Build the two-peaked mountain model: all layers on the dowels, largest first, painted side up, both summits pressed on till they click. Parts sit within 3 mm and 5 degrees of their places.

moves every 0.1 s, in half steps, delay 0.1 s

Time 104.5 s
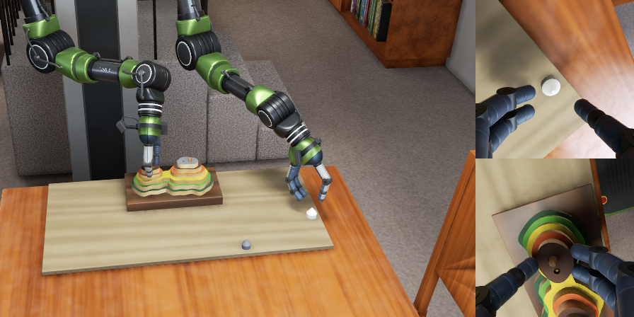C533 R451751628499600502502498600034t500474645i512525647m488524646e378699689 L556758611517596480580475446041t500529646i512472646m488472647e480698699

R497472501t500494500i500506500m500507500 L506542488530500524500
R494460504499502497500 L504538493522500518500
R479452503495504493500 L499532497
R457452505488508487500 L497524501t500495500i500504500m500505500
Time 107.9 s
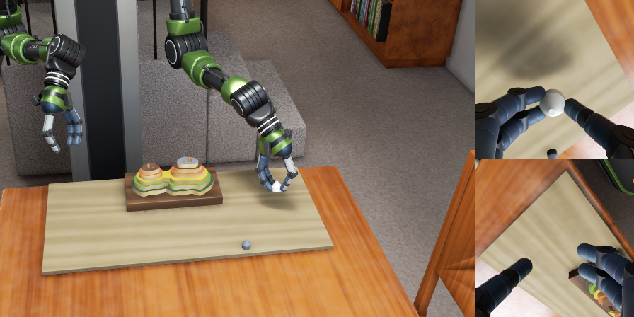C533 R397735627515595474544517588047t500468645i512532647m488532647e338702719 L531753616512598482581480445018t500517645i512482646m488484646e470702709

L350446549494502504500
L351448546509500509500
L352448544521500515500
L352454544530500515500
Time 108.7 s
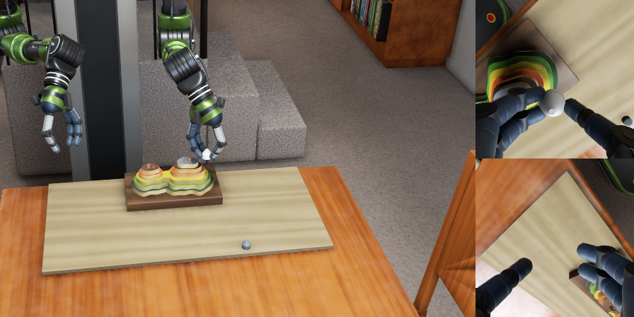C533 R397735627515595474544517588047t500468645i512532647m488532647e338702719 L486739629504600495582494443017t500517645i512482646m488484646e460704726

L446510518516500504500
L471510508510500503500
L487506504
hold
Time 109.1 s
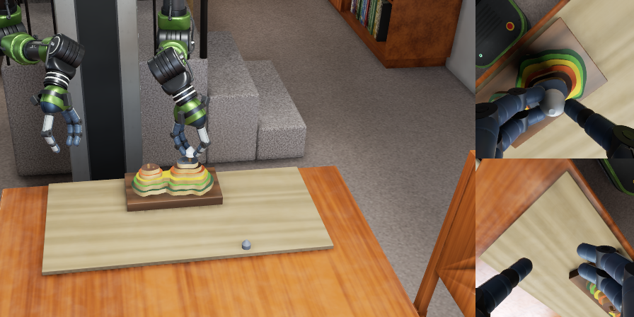C533 R397735627515595474544517588047t500468645i512532647m488532647e338702719 L477740632502600504582501443017t500517645i512482646m488484646e460704724

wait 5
L501500503i500510497
hold
hold
L501502503
L500506500
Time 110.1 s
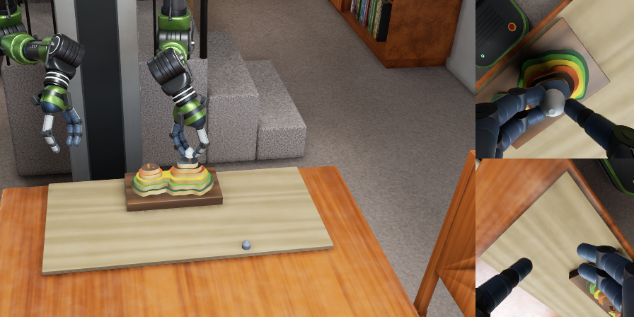C533 R397735627515595474544517588047t500468645i512532647m488532647e338702719 L477741632501600505582501443017t500517645i512482646m488484646e460704724

L500510500
L499512502
L499512502
L501512503
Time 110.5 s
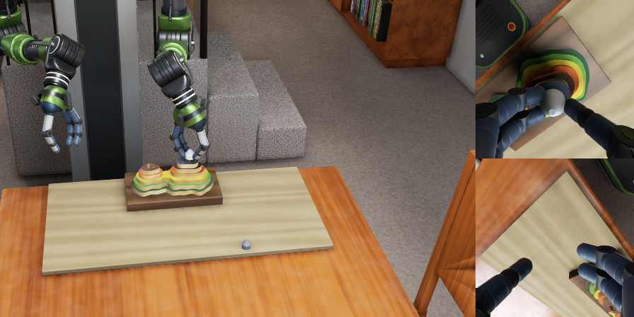C533 R397735627515595474544517588047t500468645i512532647m488532647e338702719 L477742632501600505582501443017t500517645i512482646m488484646e460704724

L501512503
L501512503
L499510502t500496499i500505498m500504499
L499498502t500501500i500499500m500500501
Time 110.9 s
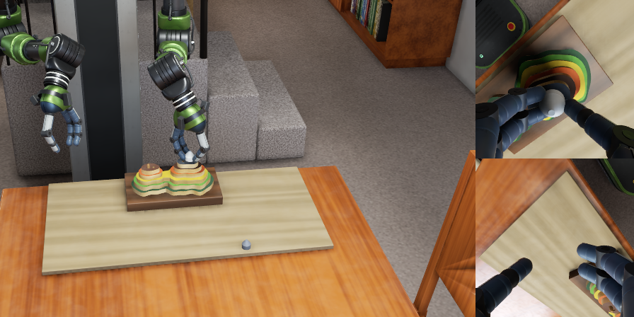C533 R397735627515595474544517588047t500468645i512532647m488532647e338702719 L477744632501600505582502443016t500517645i512483646m488484646e460704724

Lt500502500i500498500m500498500
Lt500503500i500497500m500497500
Lt500504500i500496500m500496499
Lt500505500i500495500m500493500
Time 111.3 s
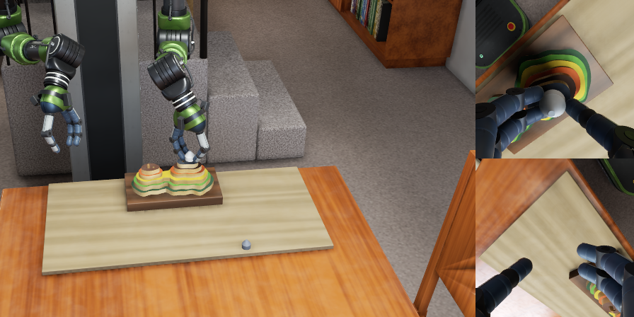C533 R397735627515595474544517588047t500468645i512532647m488532647e338702719 L477744632501600505582501443022t500520645i512480646m488482646e460704724

Lt500505500
Li500498500
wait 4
L501490503
L501480503497500501500
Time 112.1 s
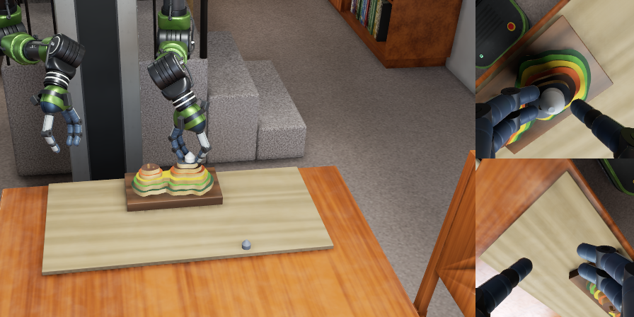C533 R397735627515595474544517588047t500468645i512532647m488532647e338702719 L477744632501600505582501443033t500525645i512476646m488476646e460704724

L498468504495500502500
L492460507492500503500
L480464517492500503500
L469476527
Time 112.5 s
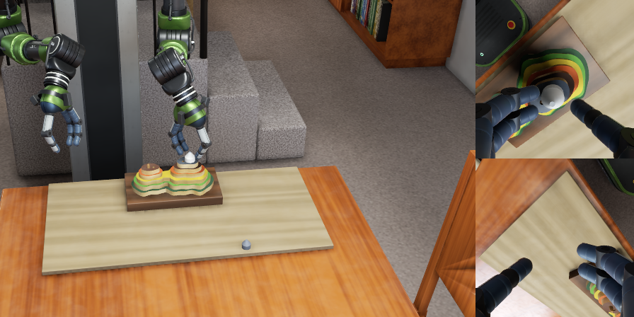C533 R397735627515595474544517588047t500468645i512532647m488532647e338702719 L477740632501600502582501443033t500525645i512476646m488476646e460704725

L468492528
L471504526
L481510515
L491512509
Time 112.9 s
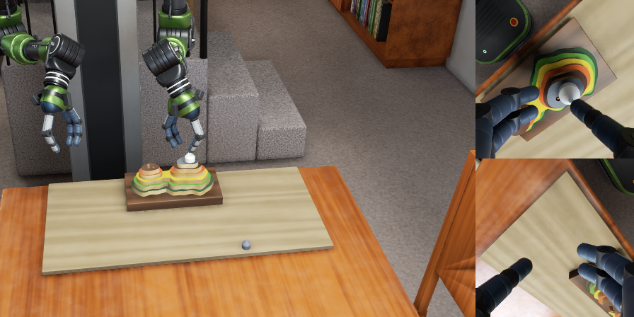C533 R397735627515595474544517588047t500468645i512532647m488532647e338702719 L472738636500600500582500443033t500525645i512476646m488476646e460704729

L496512504
L498514504t500500501
L498516504
L498518504
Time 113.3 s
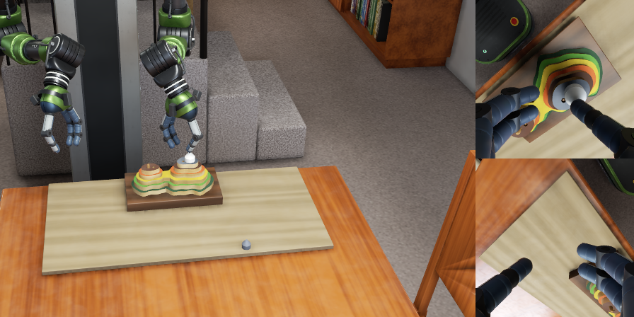C533 R397735627515595474544517588047t500468645i512532647m488532647e338702719 L471738636501600499582499443033t500525644i512476646m488476646e460704730

hold
Lt500502502
L501510503
L501502503t500503502
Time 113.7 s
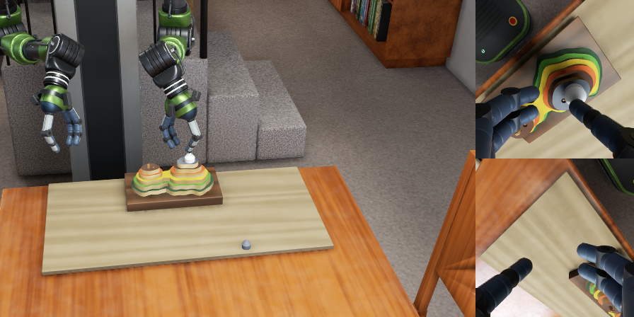C533 R397735627515595474544517588047t500468645i512532647m488532647e338702719 L471739636501600499582498443031t500524645i512476646m488475646e460704731

L500492504
L501486503
L501484503t500502501
hold
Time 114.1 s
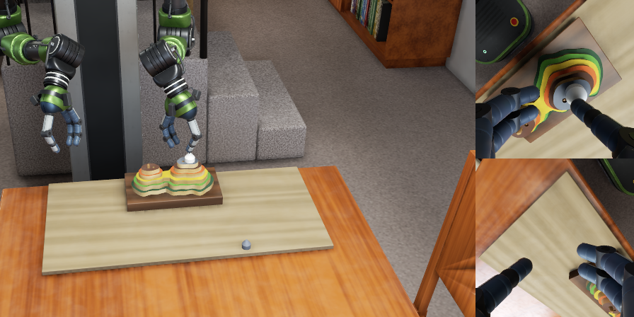C533 R397735627515595474544517588047t500468645i512532647m488532647e338702719 L471738637501600500582499443034t500526646i512476646m488475646e460704730

Lt500499499
hold
hold
hold
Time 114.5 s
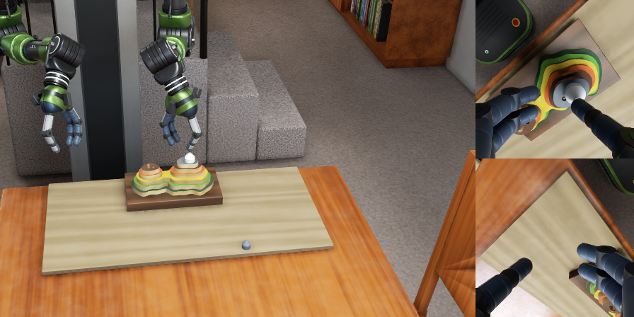C533 R397735627515595474544517588047t500468645i512532647m488532647e338702719 L471737637500600500582500443033t500526646i512476646m488475646e460704730

L501496498t500502500i500498500m500498500
L504492496496502500500
L515486479487504498500t500501500m500499500
L531482460478506495500
L550484431466508492500
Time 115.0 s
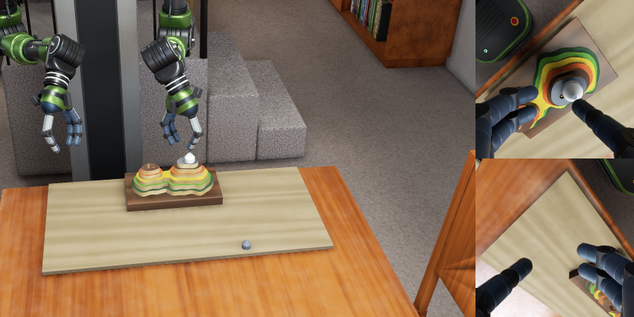C533 R397735627515595474544517588047t500468645i512532647m488532647e338702719 L472736635500600498582499442036t500527646i512474646m488474647e460704730

L568490409459512488500
L579506392457514487500
L584522383463516486500
L586538380471516486500
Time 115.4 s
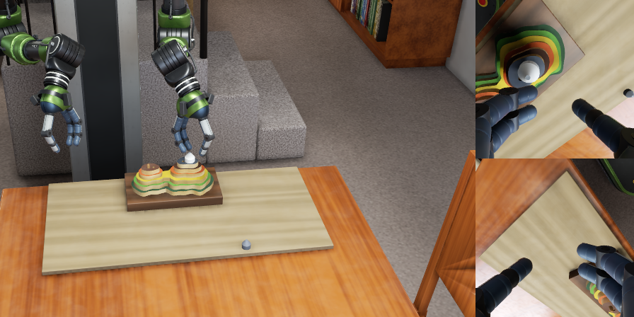C533 R397735627515595474544517588047t500468645i512532647m488532647e338702719 L481734623505598480578484439036t500527646i512474646m488474647e460704728

L586552380482514487500
L586560378488514487500
L586564378492514489500
L585566381494514490500
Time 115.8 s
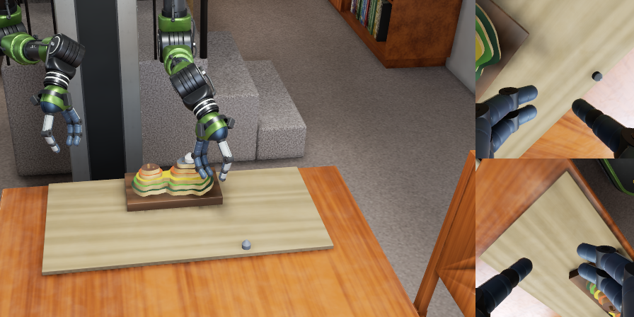C533 R397735627515595474544517588047t500468645i512532647m488532647e338702719 L495741603509594468571472436036t500527646i512474646m488474647e461704717

L582562387494514490500
L572554402496512491500
L558542422496510491500
L537528449
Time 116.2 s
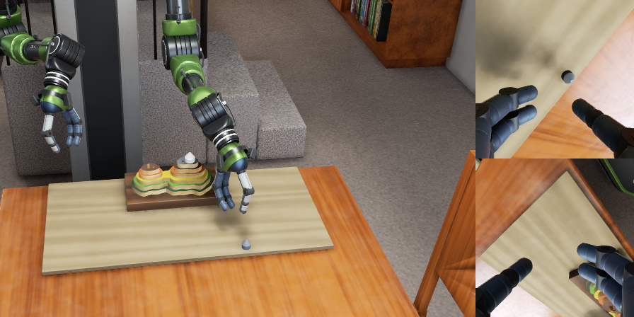C533 R397735627515595474544517588047t500468645i512532647m488532647e338702719 L507750587511593465565467432036t500527646i512474646m488474647e467701700

hold
hold
hold
hold
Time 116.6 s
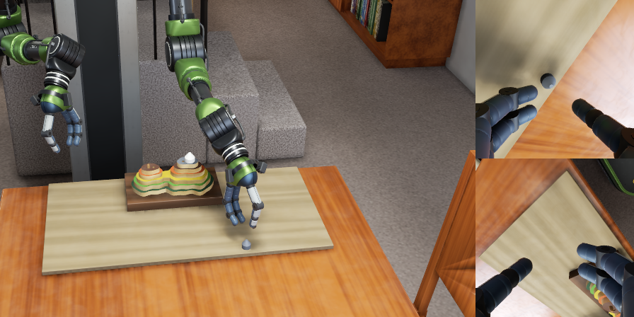C533 R397735627515595474544517588047t500468645i512532647m488532647e338702719 L513755579513592464562464430036t500527646i512474646m488474647e470698693

hold
L501504498505500503500
L503512495513500505500
L505522489529500510500
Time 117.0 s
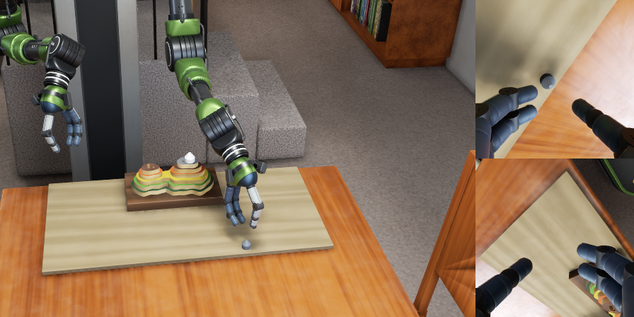C533 R397735627515595474544517588047t500468645i512532647m488532647e338702719 L513755579513592464562464430036t500527646i512474646m488474647e470698693

L506532483540500514500
L505540480548498515500
L505544480548500515500
L503542486538500513500
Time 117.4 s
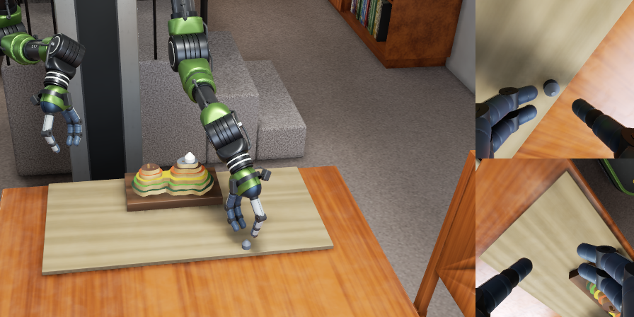C533 R397735627515595474544517588047t500468645i512532647m488532647e338702719 L514760577507598481564481425036t500527646i512474646m488474647e474692681

L502538492527500509500
L501532498
L499524502t500496500i500504500m500504500
Lt500488500i500512500m500512500
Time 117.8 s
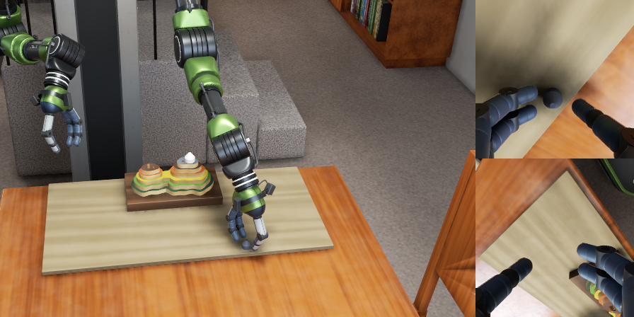C533 R397735627515595474544517588047t500468645i512532647m488532647e338702719 L515767575501600499565499424036t500527646i512474646m488474647e478682667

Lt500488500m500512500
Lt500492500i500511500m500511500
L499500502t500496499i500503499m500503499
Lt500493497i500504498m500504498
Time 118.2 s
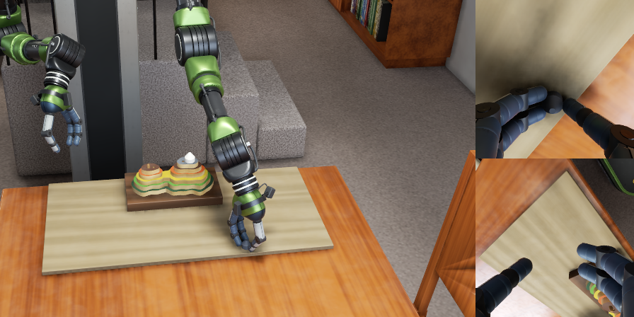C533 R397735627515595474544517588047t500468645i512532647m488532647e338702719 L514769575500600499565499424015t500517646i512484647m488485647e479681665

Lt500489495i500506497m500506497
hold
Li500508498m500507498
Lt500492497
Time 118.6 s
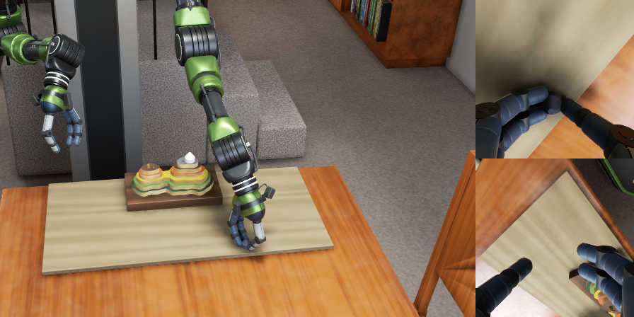C533 R397735627515595474544517588047t500468645i512532647m488532647e338702719 L514769575500600500565499424012t500514644i512484646m488486646e479680665

Li500508497
hold
hold
L499494502
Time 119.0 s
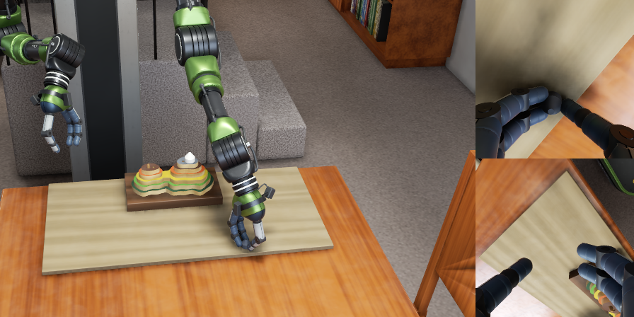C533 R397735627515595474544517588047t500468645i512532647m488532647e338702719 L514769575500600500565499424012t500514644i512485646m488486646e479680665

L499490502
L499478502
L498468504
L490460511498500499500
